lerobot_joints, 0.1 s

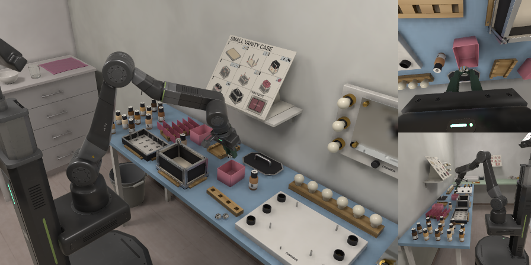R joints 39 31 73 17 58 -45, 507 -372 141, 40 0 -91, 2 100 0, 23. Torso joints 245. Base. Camera -386 -1127 908, 60 63 -50, 73 -69 0
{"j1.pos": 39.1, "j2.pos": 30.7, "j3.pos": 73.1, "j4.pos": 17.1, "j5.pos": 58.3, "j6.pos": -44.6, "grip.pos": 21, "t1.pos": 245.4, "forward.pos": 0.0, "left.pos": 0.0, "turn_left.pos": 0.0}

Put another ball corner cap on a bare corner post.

{"j1.pos": 35.6, "j2.pos": 25.2, "j3.pos": 81.4, "j4.pos": 16.5, "j5.pos": 54.9, "j6.pos": -41.8, "grip.pos": 0, "t1.pos": 245.3, "forward.pos": 0.0, "left.pos": 0.0, "turn_left.pos": 0.0}
